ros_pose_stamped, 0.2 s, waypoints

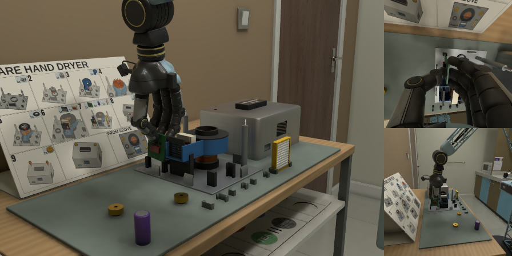R 759 78 107, 13 -14 -98, 16 -97 16, 0, tips 0 -12 174, 30 8 177, 0 8 178, -30 8 177. Camera 14 625 339, 73 -64 -24, -66 -75 -1
pose: {position: {x: 0.7589, y: 0.0780, z: 0.1066}, orientation: {x: 0.992, y: 0.084, z: 0.058, w: 0.076}}
gripper: {position: 0.0000}
thumb: {thumb_x: 0.0000, thumb_y: -0.0120, thumb_z: 0.1743}
index: {index_x: 0.0303, index_y: 0.0077, index_z: 0.1767}
middle: {middle_x: 0.0000, middle_y: 0.0082, middle_z: 0.1776}
ring: {ring_x: -0.0303, ring_y: 0.0077, ring_z: 0.1767}

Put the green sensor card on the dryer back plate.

pose: {position: {x: 0.7586, y: 0.0779, z: 0.1040}, orientation: {x: 0.992, y: 0.085, z: 0.050, w: 0.077}}
gripper: {position: 0.0002}
thumb: {thumb_x: 0.0000, thumb_y: 0.0218, thumb_z: 0.1534}
index: {index_x: 0.0303, index_y: -0.0096, index_z: 0.1685}
middle: {middle_x: 0.0000, middle_y: -0.0137, middle_z: 0.1667}
ring: {ring_x: -0.0303, ring_y: -0.0094, ring_z: 0.1685}
